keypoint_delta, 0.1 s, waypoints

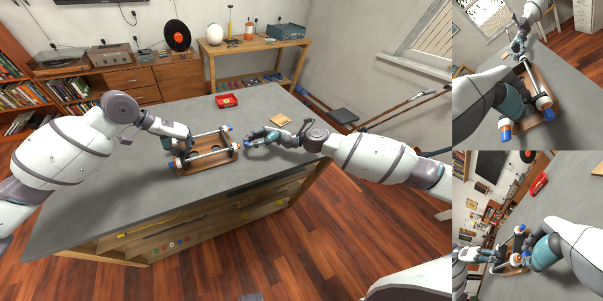R 98 461 434, -92 13 -38, -33 32 89, 12, tips 22 42 153, 34 73 155, 9 74 154. L -174 458 379, 0 100 0, -94 0 -35, 5, tips 22 -44 152, 30 -70 155, 6 -71 154. Camera 519, 0 76 65, 100 0 0

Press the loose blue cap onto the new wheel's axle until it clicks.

R489502495494500511502493490t501509498i499496499m499495499 L500500500505500502495500498t507461481i499527487m501512494
